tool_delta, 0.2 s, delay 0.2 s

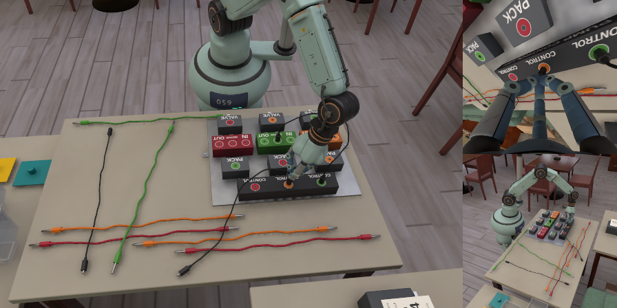R 185 781 594, -29 96 -3, 61 16 -77, 0, tips 0 -7 148, 4 4 149, -7 4 149. Base. Camera 884, 1 76 65, 100 -1 0

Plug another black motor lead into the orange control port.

R498499503491514500502t500513493i486490490m516491490 B500500500
